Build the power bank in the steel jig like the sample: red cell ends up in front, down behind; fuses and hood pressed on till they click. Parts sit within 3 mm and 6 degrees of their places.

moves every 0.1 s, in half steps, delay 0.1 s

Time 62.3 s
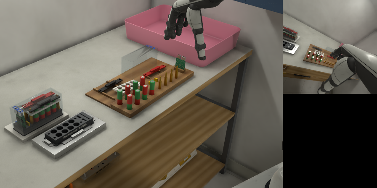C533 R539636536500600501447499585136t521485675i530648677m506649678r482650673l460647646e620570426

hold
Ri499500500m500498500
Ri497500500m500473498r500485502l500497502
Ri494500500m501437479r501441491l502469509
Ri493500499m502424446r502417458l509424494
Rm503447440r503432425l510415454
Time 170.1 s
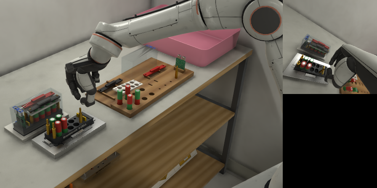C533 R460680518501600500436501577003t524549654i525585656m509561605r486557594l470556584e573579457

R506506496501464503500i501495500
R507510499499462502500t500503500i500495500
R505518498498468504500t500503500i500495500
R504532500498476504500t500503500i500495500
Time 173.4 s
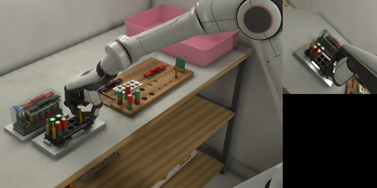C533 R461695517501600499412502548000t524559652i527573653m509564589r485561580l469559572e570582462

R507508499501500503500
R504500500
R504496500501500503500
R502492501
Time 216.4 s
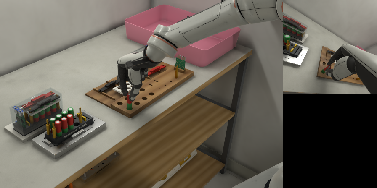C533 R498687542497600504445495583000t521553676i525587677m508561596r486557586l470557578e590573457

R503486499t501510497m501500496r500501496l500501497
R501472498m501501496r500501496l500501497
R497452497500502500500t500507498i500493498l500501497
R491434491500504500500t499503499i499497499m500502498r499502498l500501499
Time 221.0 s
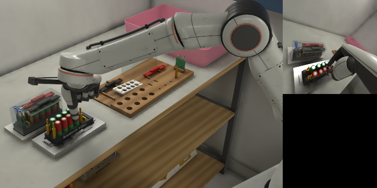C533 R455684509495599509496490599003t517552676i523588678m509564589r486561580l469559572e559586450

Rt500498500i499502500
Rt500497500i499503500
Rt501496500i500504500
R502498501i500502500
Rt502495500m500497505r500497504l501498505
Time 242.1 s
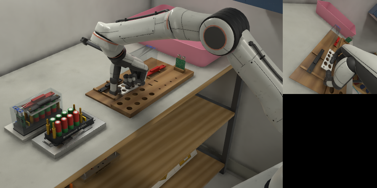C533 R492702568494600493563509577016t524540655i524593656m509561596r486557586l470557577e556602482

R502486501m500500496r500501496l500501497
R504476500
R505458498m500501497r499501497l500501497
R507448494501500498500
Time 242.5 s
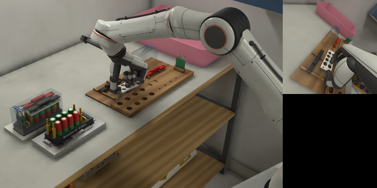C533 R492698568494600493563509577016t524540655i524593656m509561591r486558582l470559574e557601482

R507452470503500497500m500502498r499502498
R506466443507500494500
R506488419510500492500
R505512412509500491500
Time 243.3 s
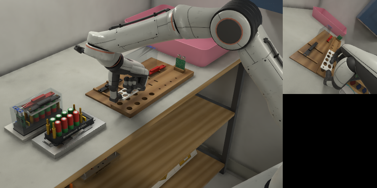C533 R493697547501600503564498577017t524540655i524593657m509563589r485560580l469559572e558592469

R503510497498502499500
hold
hold
hold
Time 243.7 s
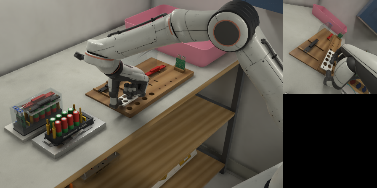C533 R494699546501600502564498577017t524540655i524593657m509563589r485560580l469559572e557593469

hold
hold
R502498501
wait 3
R504500500504498506500
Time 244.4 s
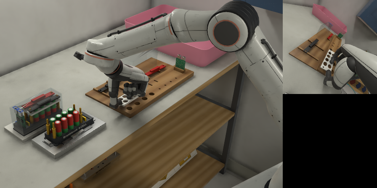C533 R494699546501600502564498577017t524540655i524593657m509563589r485560580l469559572e557593469

R510504498510498516500
R510506498510498518500
R505506498
R503506499501500503500
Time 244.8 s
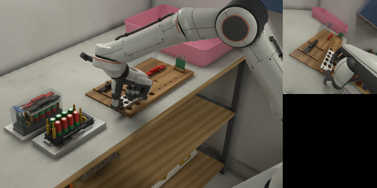C533 R494701546492599507563500578017t524540655i524593657m509563589r485560580l469559572e561589467

hold
R503500499
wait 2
Rt500503499i500497499
Rt500499500i500499500
Ri500501500
Rt500498500i500502500
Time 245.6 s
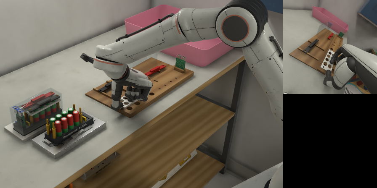C533 R494702546492599507563500577017t524539655i524592656m509563589r485560580l469559572e561589467

Rt500497500i500503500
Rt500498500i500503500m500499503r500499502l500499502
hold
Rm500499507r500500505l501498505
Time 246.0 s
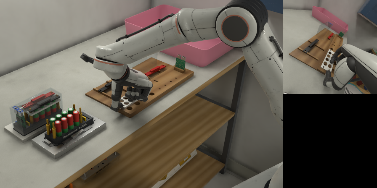C533 R494702546492599507563500577021t524537655i524596656m509562591r486559581l469559573e561589467

R502492501r500500504l501498505
R502480501m500500507r500500505l501498504
R502464501502496501500m500500507r500501504l501498504
R504452502500492500500m500500506r500501504l501498504
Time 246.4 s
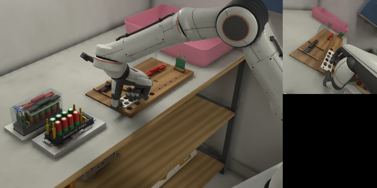C533 R494699546492599507563500578021t524537655i524596657m509562599r486559587l469556579e562588467

R504452502498482499500m500500504r500500503l501499503
R504466506498472499500m500500503r500500503l501500503
R505478509501466498500t499495501i499505501r500499502
R507484508501464498500t499494502i499506502r500499502l500501502
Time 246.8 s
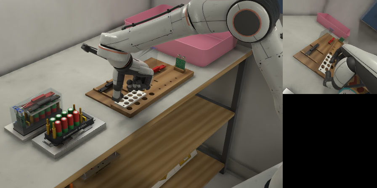C533 R494691547492599505549499587021t524536655i524597657m509562605r486559591l470555583e569583464

R506488507499464497500t499495501
R506490507499464497500r500499501
R505492509500462500500r500499501
R506492507500464500500r500499501
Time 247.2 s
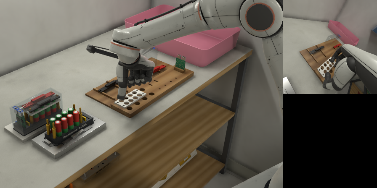C533 R495689549493600503523499597030t523531656i523602658m509562605r486558593l470556584e575580463

R506494507501464498500
R506496507501464498500
R506496507500464500500
R505496509502464501500
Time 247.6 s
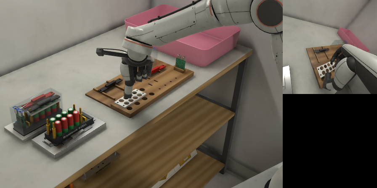C533 R496688551495600501496499600030t523530656i523602658m509562605r486557594l470556585e580577462

R505498509503464499500
R506500507501464498500
R506500507500464500500
R506502507500464500500
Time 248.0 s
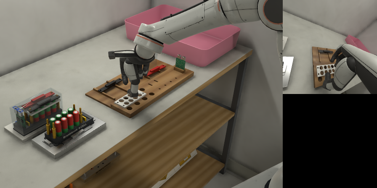C533 R496689552496600501468498595030t523531656i523602658m509562605r486557594l470556585e583576463

R506504507503464499500
R504506506503466499500
R504506506500468500500
R504508506500470500500
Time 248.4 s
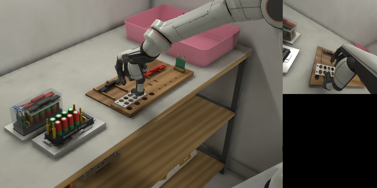C533 R497690554498600501444498583030t523530656i523602658m509562605r486557594l470556585e585577465

R506508507502472501500
R505512504502474501500
R505518504500476500500
R503520503500482500500
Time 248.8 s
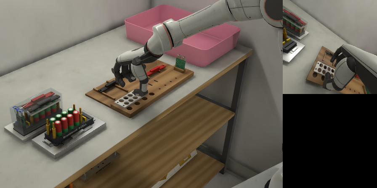C533 R497693556499600502428497569030t523531656i523602658m509562605r486557594l470556585e585578469

R502520501499490502500
R503514499
R503506497
hold
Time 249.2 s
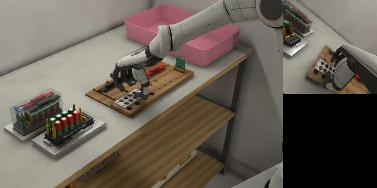C533 R498697556498600502423497564030t523531656i523602658m509562605r486557594l470556585e584579471

R501498498
hold
hold
hold
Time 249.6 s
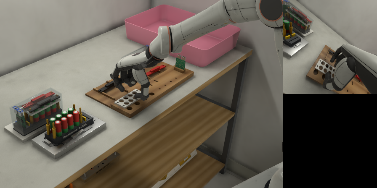C533 R497697556498600502424497564030t523531656i523602658m509562605r486557594l470556585e584579471

R501498498
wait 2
R503506499500498500500
R504514500
R504518502
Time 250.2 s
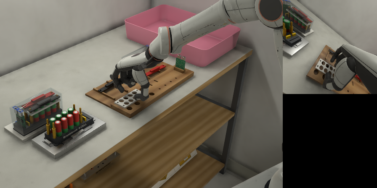C533 R498699556498600502423498564030t523531656i523602658m509562605r486557594l470556585e583579472

R502514501
R503508499502500501500
R501504498
R501500498
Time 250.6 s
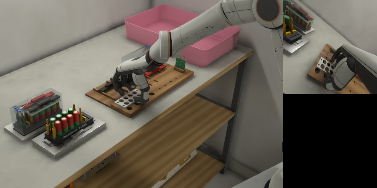C533 R498701556498600502423497564030t523531656i523602658m509562605r486557594l470556585e583580472

hold
Rt500503498i500497498
Rt500505498i500495498
hold
Ri501495500
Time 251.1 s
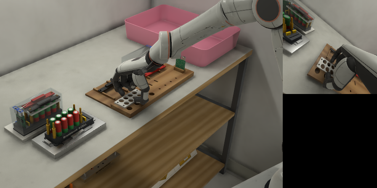C533 R498701556498600502423497564025t523534655i523599657m509562605r486557594l470556585e583580472

Rt500502500i500498499
Rt501505499i501496498m500500498r500500498l501500498
Rt501507498i501495497m500499495r500500496l501500496
Rr500500496
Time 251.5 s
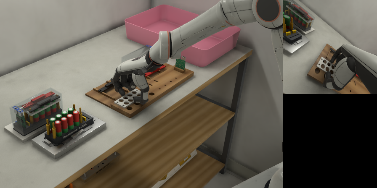C533 R498701556498600502423497564025t524534655i524598656m509561603r486557591l470556583e583580472

Rm500500495r500500496l501501496
Rm500500495r500500496l501501496
Rm500500496r500501496
Rm500500496r500501496l500501497
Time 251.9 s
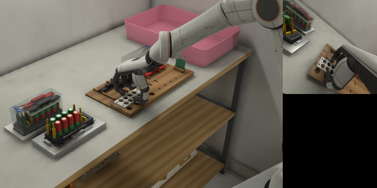C533 R498701556498600502423497564024t524534655i524598656m509561596r486557586l470557578e583580472

Rm500500496r500501496l500501497
R503496499m500500496r499501496l500501497
R501486498m500501497r499501497l500501497
R496472494
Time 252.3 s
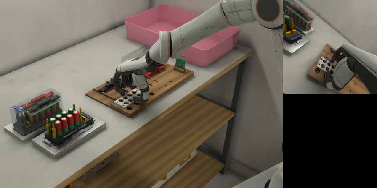C533 R498700556498600502423497564025t524534655i524598656m509561592r486558581l470558574e583580472

R484456482m500502498r500502498l500501498
R469444466
R452440447
R439444435m500501499r499502499
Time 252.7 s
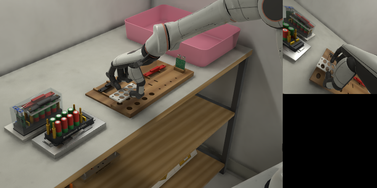C533 R491690549497600502423496564026t524534655i524598656m509563590r486560580l469559572e584577466

R431450429
R428452426
R427458423498502499500
R427464423
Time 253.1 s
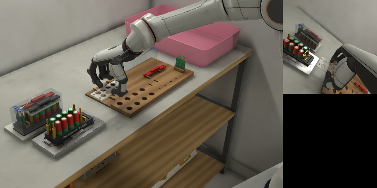C533 R475680533498600502423497564026t524534655i524598656m509564589r485561579l469559572e582576459

R426470422
R427476423
R427482423499500502500
R427490423
